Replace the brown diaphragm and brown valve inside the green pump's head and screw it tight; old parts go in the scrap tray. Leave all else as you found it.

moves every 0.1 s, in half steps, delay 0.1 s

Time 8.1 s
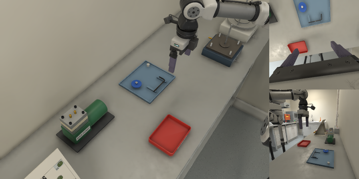C548 R543658427500600501558500581110e635613423

hold
hold
hold
hold
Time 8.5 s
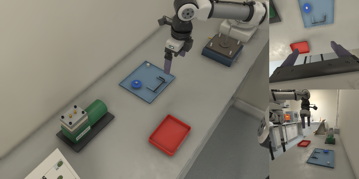C548 R540658426499600501556500583110e630613424

hold
R493514521500462500460
R487528544500422500460e481544521
R482540558499398498460e473554524
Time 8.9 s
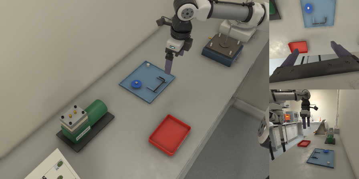C548 R539659428499600501542500591110e629614424

R481538559500396500500e475550520
R481542556500394500460e474552518
R483548555500394500460e474548516
R484566551500398500460e482548512
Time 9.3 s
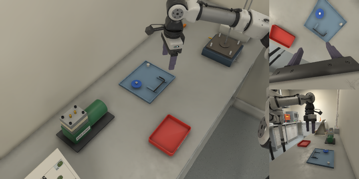C548 R535667440500600500471500596072e624625429

R487580544500406500460e488554510
R491584527500432500460e495550507
R494576512501460502470
R498548501501482502500
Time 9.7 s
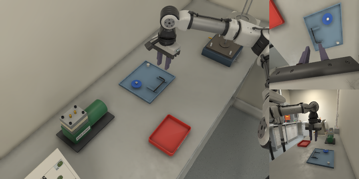C548 R533683448501600499425501566023e621635431

hold
hold
hold
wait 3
R505528506
